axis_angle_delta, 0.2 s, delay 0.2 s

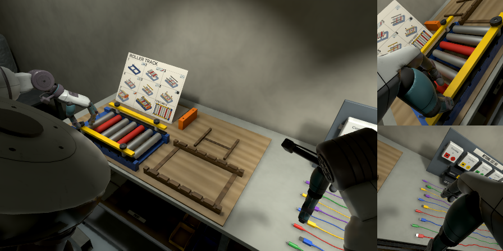R 635 -258 320, 0 0 -100, 100 0 0, 119, tips 21 -14 152, 30 130 154, 6 130 155. L 442 664 127, 0 0 -100, -96 27 0, 32, tips 31 -33 153, 30 -85 154, 6 -86 155. Base. Camera 129 -287 795, 59 56 -59, 72 -70 6

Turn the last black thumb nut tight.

right position: 0.1 0.1 0.0; rotation: -0.92 0.40 0.00 0.1; thumb: 0.0 0.0 0.0
left position: 3.3 1.4 -0.1; rotation: 0.50 0.29 -0.81 0.1; gripper: 3.6; thumb: -1.3 0.3 0.0; index: 0.0 0.1 0.0; middle: 0.0 -0.1 0.0
base: 0.0 0.0 0.0
